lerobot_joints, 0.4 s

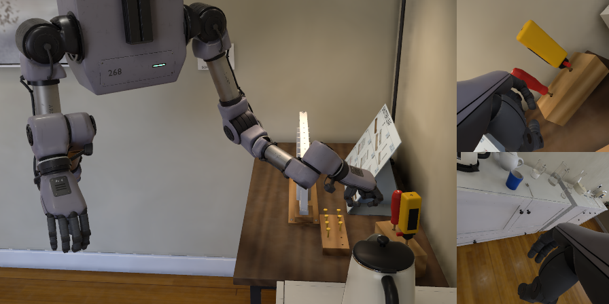R joints -3 3 139 0 -106 0, 369 -289 306, -13 -5 -99, 99 -1 -13, 44, tips 15 17 124, 23 76 125, 5 77 126, -13 77 121, -34 76 109. L joints -4 18 88 -30 -71 60, 403 518 143, -13 29 -95, -58 -80 -17, 7, tips 16 -30 108, 22 -62 110, 5 -43 74, -11 -40 66, -27 -38 59. Torso joints 673. Base. Camera 1323 -488 853, -79 48 -37, 53 85 -3
{"right_j1.pos": -3.0, "right_j2.pos": 3.2, "right_j3.pos": 138.6, "right_j4.pos": 0.2, "right_j5.pos": -106.0, "right_j6.pos": 0.3, "right_grip.pos": 46, "right_thumb_x.pos": 15.4, "right_thumb_y.pos": 17.4, "right_thumb_z.pos": 124.1, "right_index_x.pos": 23.1, "right_index_y.pos": 76.3, "right_index_z.pos": 125.3, "right_middle_x.pos": 5.0, "right_middle_y.pos": 77.0, "right_middle_z.pos": 125.6, "right_ring_x.pos": -13.5, "right_ring_y.pos": 76.8, "right_ring_z.pos": 121.3, "right_little_x.pos": -34.2, "right_little_y.pos": 76.3, "right_little_z.pos": 108.9, "left_j1.pos": -4.2, "left_j2.pos": 18.5, "left_j3.pos": 88.2, "left_j4.pos": -30.2, "left_j5.pos": -71.2, "left_j6.pos": 60.3, "left_grip.pos": 8, "left_thumb_x.pos": 15.8, "left_thumb_y.pos": -30.5, "left_thumb_z.pos": 108.0, "left_index_x.pos": 22.2, "left_index_y.pos": -62.1, "left_index_z.pos": 109.7, "left_middle_x.pos": 5.0, "left_middle_y.pos": -43.4, "left_middle_z.pos": 74.0, "left_ring_x.pos": -11.3, "left_ring_y.pos": -40.0, "left_ring_z.pos": 65.7, "left_little_x.pos": -27.1, "left_little_y.pos": -37.7, "left_little_z.pos": 59.1, "t1.pos": 672.9, "forward.pos": 0.0, "left.pos": 0.0, "turn_left.pos": 0.0}

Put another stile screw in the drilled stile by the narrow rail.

{"right_j1.pos": -3.0, "right_j2.pos": 3.3, "right_j3.pos": 138.6, "right_j4.pos": 0.4, "right_j5.pos": -106.0, "right_j6.pos": 0.5, "right_grip.pos": 46, "right_thumb_x.pos": 15.4, "right_thumb_y.pos": 17.2, "right_thumb_z.pos": 124.1, "right_index_x.pos": 23.4, "right_index_y.pos": 76.7, "right_index_z.pos": 125.3, "right_middle_x.pos": 5.0, "right_middle_y.pos": 77.6, "right_middle_z.pos": 125.6, "right_ring_x.pos": -13.7, "right_ring_y.pos": 76.8, "right_ring_z.pos": 121.2, "right_little_x.pos": -34.0, "right_little_y.pos": 75.6, "right_little_z.pos": 108.9, "left_j1.pos": 2.7, "left_j2.pos": 13.5, "left_j3.pos": 73.4, "left_j4.pos": -24.4, "left_j5.pos": -59.3, "left_j6.pos": 66.5, "left_grip.pos": 8, "left_thumb_x.pos": 15.7, "left_thumb_y.pos": -30.5, "left_thumb_z.pos": 108.1, "left_index_x.pos": 22.4, "left_index_y.pos": -62.2, "left_index_z.pos": 109.7, "left_middle_x.pos": 5.0, "left_middle_y.pos": -43.4, "left_middle_z.pos": 74.1, "left_ring_x.pos": -11.4, "left_ring_y.pos": -40.1, "left_ring_z.pos": 65.4, "left_little_x.pos": -27.1, "left_little_y.pos": -37.7, "left_little_z.pos": 59.2, "t1.pos": 672.9, "forward.pos": -0.1, "left.pos": -0.1, "turn_left.pos": 0.0}
